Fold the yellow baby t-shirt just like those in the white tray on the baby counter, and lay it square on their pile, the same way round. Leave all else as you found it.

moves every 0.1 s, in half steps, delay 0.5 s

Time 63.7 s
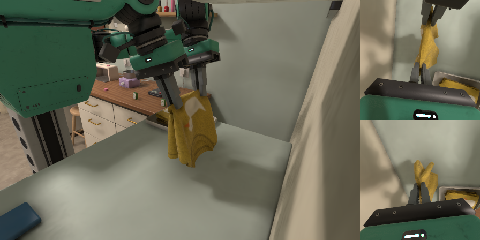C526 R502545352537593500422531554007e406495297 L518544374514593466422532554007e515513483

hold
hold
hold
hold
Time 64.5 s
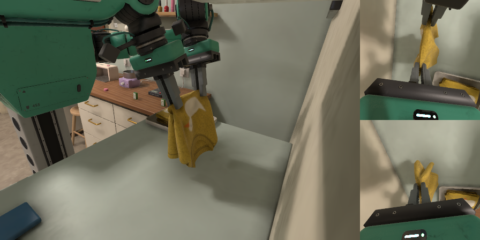C526 R502545352537593500422531554007e406495297 L518544374514593466422532554007e515513483

R507480534499500497500 L507480534
R509480539 L509480539499500497500
R511484544499500497500 L511482544
R513488550499500497500 L513488550499500497500
R513492554497498497500e531488538 L513492554
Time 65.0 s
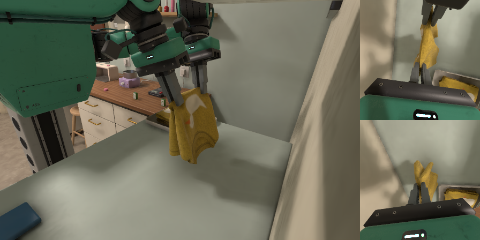C526 R503544354537593500422531554007e407494298 L519542376514593466422532554007e515512485

R516494557e531488542 L516494557497498497500
R519494561500500496500 L517494560
R519496561500500496500 L519494561499500497500
R519496561498500495500 L518496563500500496500e480506559
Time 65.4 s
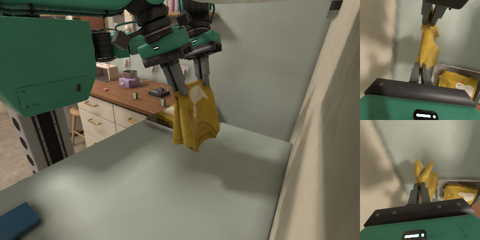C526 R505540363538593500422532554007e411492303 L521539385515592465423533554007e514512493

R519498561497498497500 L518498563e478506558
R518496563497498497500 L518496563497498497500e477510557
R517498560 L517498560497500497500e476514553
R517498556498500495500 L517498556e476508549
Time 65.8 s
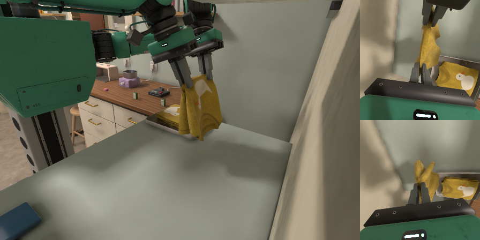C526 R510539375540592499423534553007e418489312 L526538397517592464423535553007e511514505

R514500552 L515500550499500497500e478506540
R512502547 L512500547500498496500
R510502542499500497500 L509502543
R509502539 L509502539499500497500
